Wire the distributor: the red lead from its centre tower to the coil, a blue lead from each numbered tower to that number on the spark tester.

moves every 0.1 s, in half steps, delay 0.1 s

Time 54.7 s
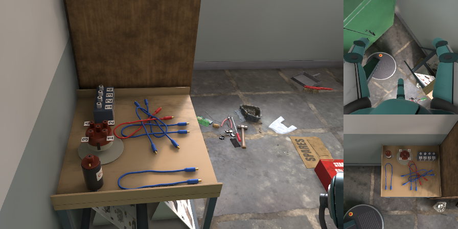C538 R547611268471594483453501588148t500416653i573542653m427542653e603595319

hold
B500500495
B500500482
R500500502 B500500463
B500500446
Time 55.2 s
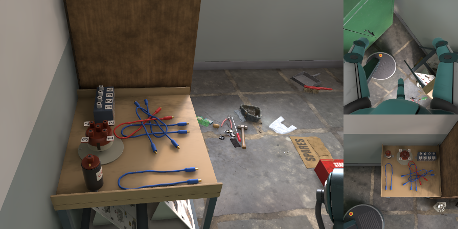C538 R545611270470594484455501589148t500416653i573542653m427542653e603595320

B500500435
B500500431
R500500502 B500500433
B500500441
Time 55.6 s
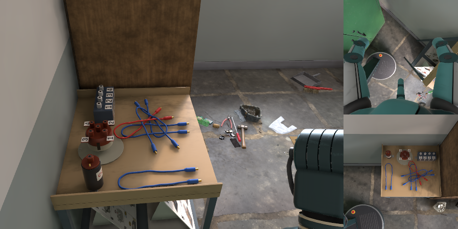C538 R538611289468594490472501596148t500416653i573542653m427542653e603595327

B500500455
R500500498 B500500473
B501500490
R501500496 B506500500
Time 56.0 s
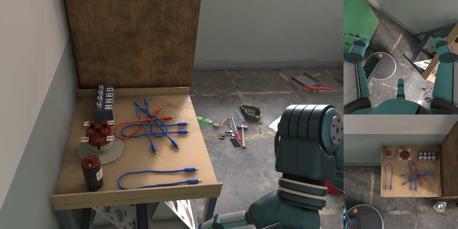C538 R535611302467594493483501599148t500416653i573542653m427542653e605595332

B514500502
B523500501
B531500501
B539500500
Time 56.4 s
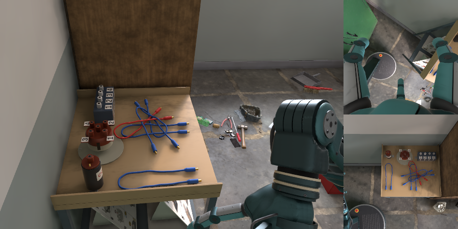C538 R534611306467594494483501599148t500416653i573542653m427542653e604595337

B546500500
B552500500
B558500500
B564500500
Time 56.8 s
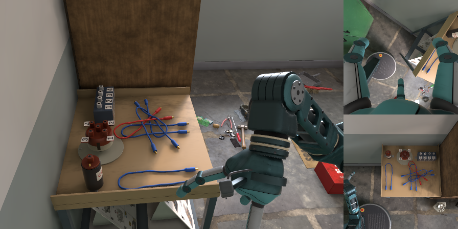C538 R530611326467594493483501599148t500416653i573542653m427542653e600595354

B568500500
B572500500
B574500500
B576500500
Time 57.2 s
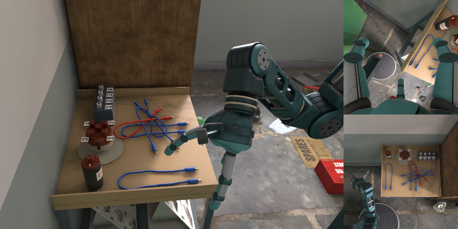C538 R523611353467594493483501599148t500416653i573542653m427542653e593595381

B576500500
B575500500
B573500500
B571500500
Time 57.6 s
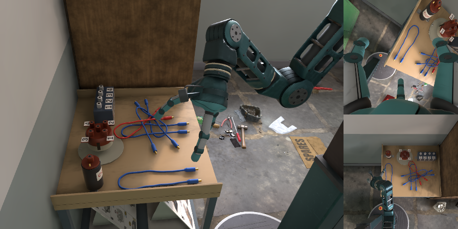C538 R516611384467594493483501599148t500416653i573542653m427542653e586595411

B568500500
B564500500
B558500500
B552500500
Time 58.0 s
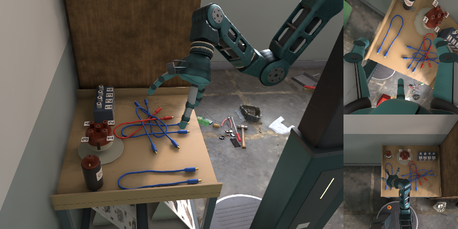C538 R510611410467594493483501599148t500416653i573542653m427542653e580595438

B545500500
B538500500
B530500500
B522500500
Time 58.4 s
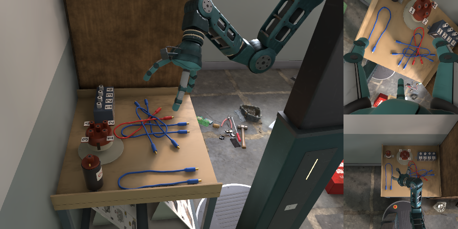C538 R506611428467594493483501599148t500416653i573542653m427542653e576595457

B514500500
hold
B501500504
B499500510
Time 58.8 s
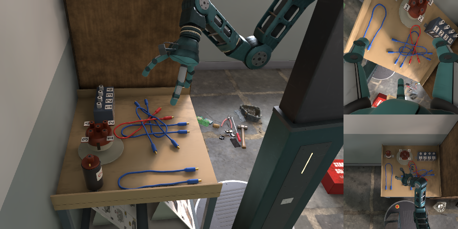C538 R505611433467594493483501599148t500416653i573542653m427542653e574595463

B500500518
B500500524
B500500531
B500500538
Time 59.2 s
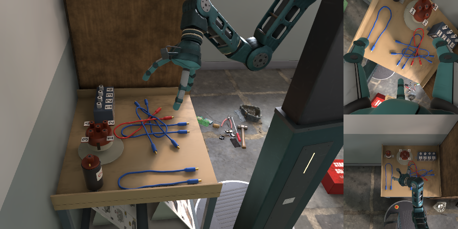C538 R506611426467594492478501598148t500416653i573542653m427542653e574595461

R500500498 B500500545
B500500551
B500500556
B500500561
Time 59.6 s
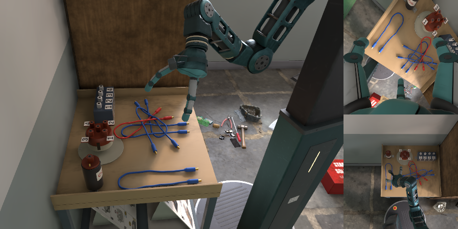C538 R510611412469594487465501594148t500416653i573542653m427542653e573595457

B500500566
B500500571
B500500576
R502500498 B500500579
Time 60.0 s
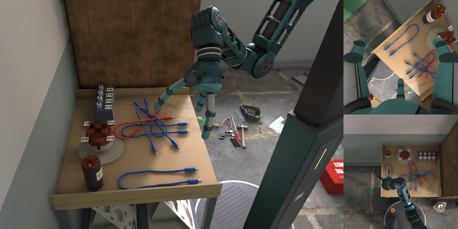C538 R519611394472594482448501586148t500416653i573542653m427542653e572595449

B500500582
B500500585
B500500588
B500500589
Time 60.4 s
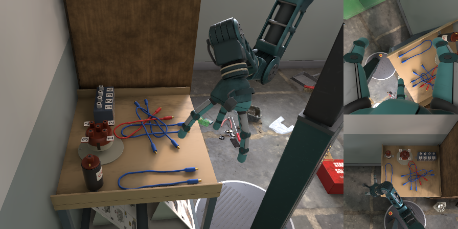C538 R535611373477594476430501571148t500416653i573542653m427542653e573595440

B500500590
B500500591
B500500591
B500500590
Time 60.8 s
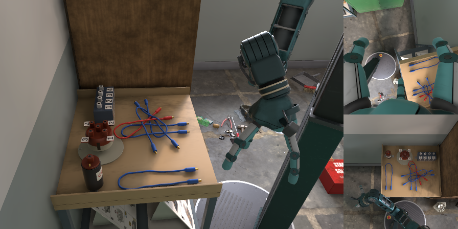C538 R557611356484594470414501551148t500416653i573542653m427542653e577595430

B500500588
B500500587
B500500585
B500500583
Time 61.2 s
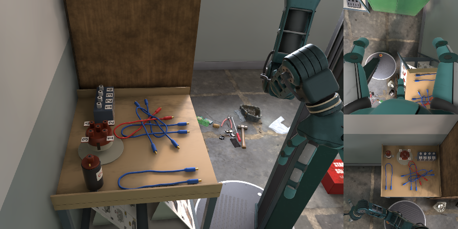C538 R582611345492594467404501528148t500416653i573542653m427542653e583595422

B500500578
B500500575
B500500570
B500500566
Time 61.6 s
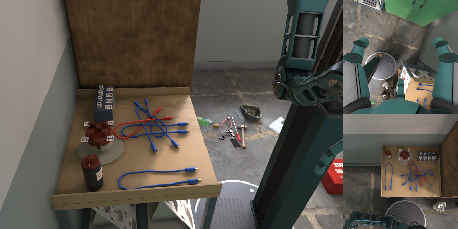C538 R606611341499594466400501506148t500416653i573542653m427542653e590595416

B500500561
B500500555
B500500549
R498500500 B500500543
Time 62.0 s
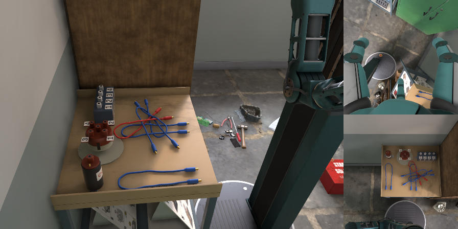C538 R624611341505594467401501489148t500416653i573542653m427542653e597595413

B500500537
B500500530
B500500523
B500500516
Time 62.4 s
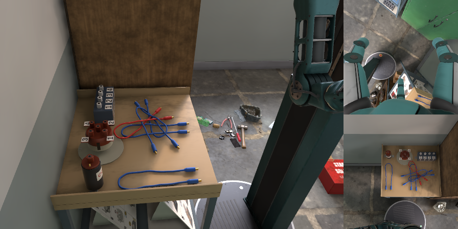C538 R635611343508594467402501479148t500416653i573542653m427542653e601595411

R498498500 B500500509
hold
hold
hold
Rt500508500i492495500m508495500
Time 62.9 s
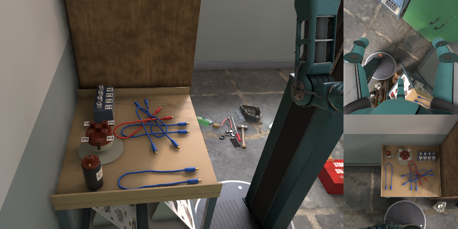C538 R637611343509594467403501477148t500416653i573542653m427542653e602595410

Rt500522505i478487505m522487505
Rt500546506i468481505m532481505
Rt500544503i468481502m532481502
Rt500532498i468482497m532482497
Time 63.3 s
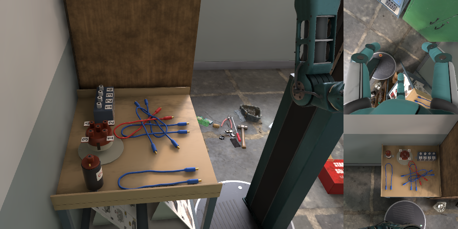C538 R637611343509594467403501477092t500449659i548528657m452528657e602595410

Rt500517495i477487495m531482493
Rt500510495m529483489
Rm528484485
Rm525485481
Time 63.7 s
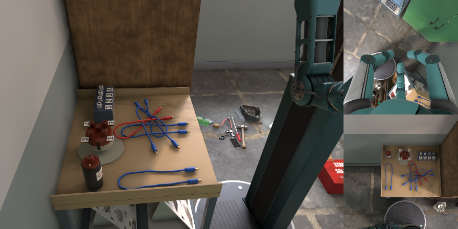C538 R637611343509594467403501477026t500475653i522513653m489507649e602595410

Rm519489484
Rm511494489
hold
hold
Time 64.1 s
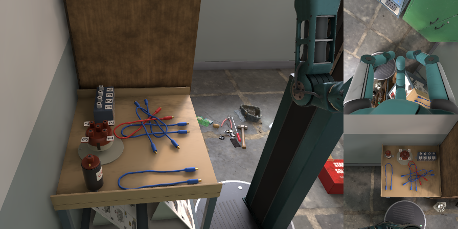C538 R637611343509594467403501477023t500476652i521512653m510494631e602595410

R492502501498500502500
R477504503495502503500
R455508506493506509500
R434510507488508513500
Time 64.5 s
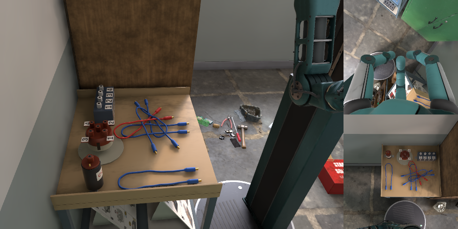C538 R634612343507594465402499478024t500476652i521512653m511494630e601595412

R410516512485510518500
R391518517485510522500
R380520524485510524500
R377520530486510526500
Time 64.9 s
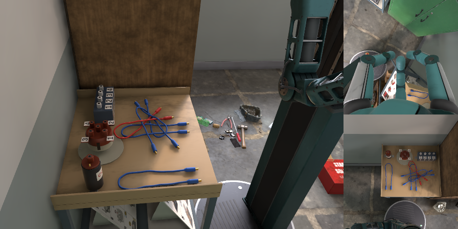C538 R615615346492590456402485485024t500476652i521512653m511494630e597599420

R378518536488510529500
R379518540490510529500
R383518547494510529500
R384516551498510530500
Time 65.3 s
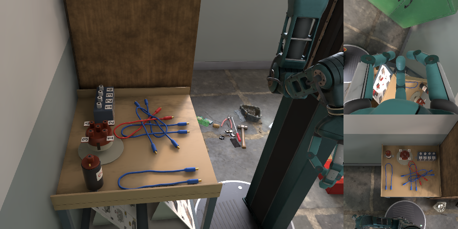C538 R589619353473582450406466494024t500476652i521512653m511494630e593601434

R385516557500508530500
R387516561502508531500
R390516566506506529500
R394514570508506529500
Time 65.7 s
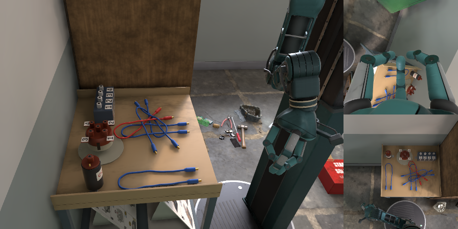C538 R565622365455575452415447498024t500476652i521512653m511494630e594602446

R397514575512506528500
R400516579515506526500
R404516584517504523500
R407516588519504521500
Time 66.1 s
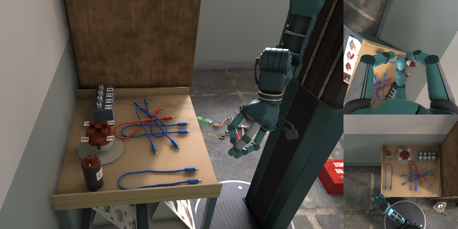C538 R544624381440569460426433496024t500476652i521512653m511494630e599601452

R413516591524504517500
R421516590524504515500
R433514578522502513500
R447512563519502509500
